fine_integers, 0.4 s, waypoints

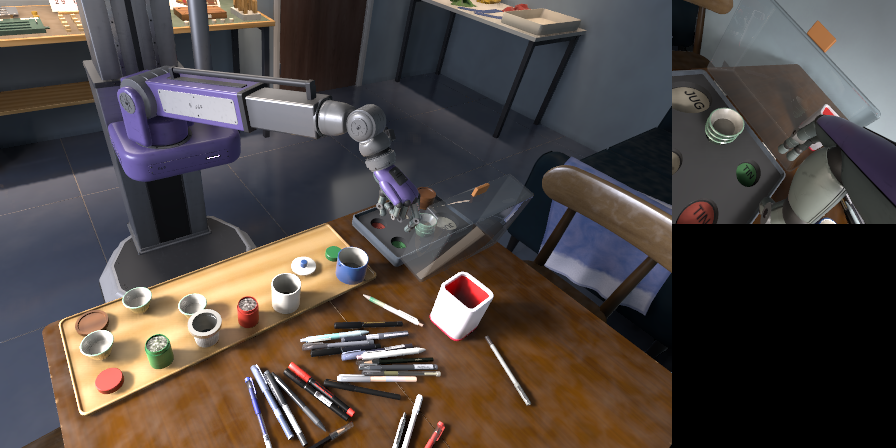R 712 346 98, 0 0 -100, 95 32 0, 57, tips 15 12 122, 24 83 123, 7 83 123, -9 31 78, -18 32 70. Base. Camera 1216 -217 682, -61 47 -64, 54 84 10
71173,34643,9829,-18272,-25537,-51,5655,1529,1187,12169,2367,8346,12306,671,8338,12296,-886,3124,7805,-1807,3250,6954,0,0,0

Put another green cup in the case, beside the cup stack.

70225,17859,9812,-23829,-20487,-9,5636,1536,1193,12169,2361,8291,12304,676,8359,12298,-917,3139,7782,-1776,3253,6965,-9,8,-4
